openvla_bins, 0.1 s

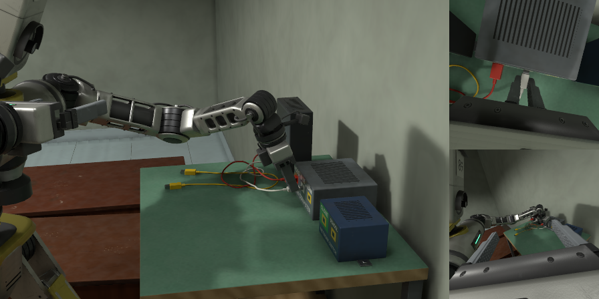R -236 -63 845, 43 -26 87, 90 5 -43, 110. L 158 82 1330, 39 84 37, 15 34 -93, 15. Base. Camera 1462, -2 -94 -35

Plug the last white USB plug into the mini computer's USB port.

128 128 128 128 128 128 255 130 128 128 128 128 128 0 128 128 128
